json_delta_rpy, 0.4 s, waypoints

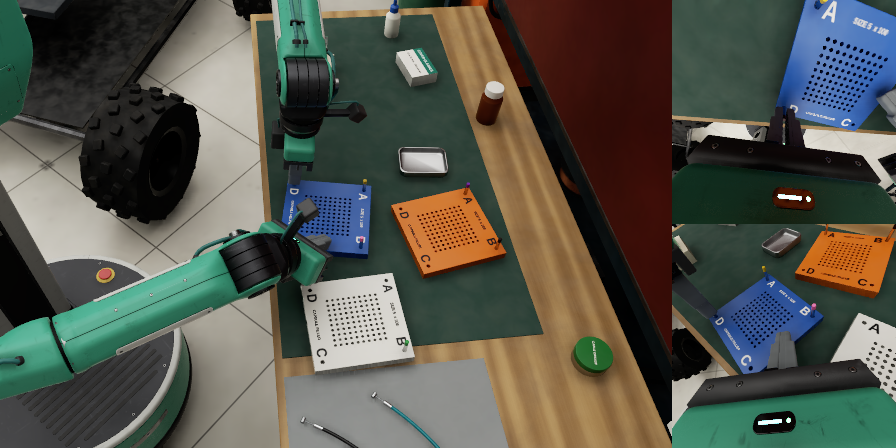R 557 308 892, -1 79 -61, 100 1 0, 0. L 434 383 904, -7 -5 -100, 63 -77 0, 5. Camera 926 -186 1756, -35 50 -80, 79 62 4

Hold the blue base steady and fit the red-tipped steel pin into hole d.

{"right": {"position": {"x": 0.2, "y": -0.5, "z": -5.1}, "rotation": {"roll": -0.6, "pitch": 0.1, "yaw": 0.0}}, "left": {"position": {"x": -0.2, "y": 0.6, "z": -5.0}, "rotation": {"roll": 0.1, "pitch": 0.1, "yaw": 0.0}, "grip": 0.00}}
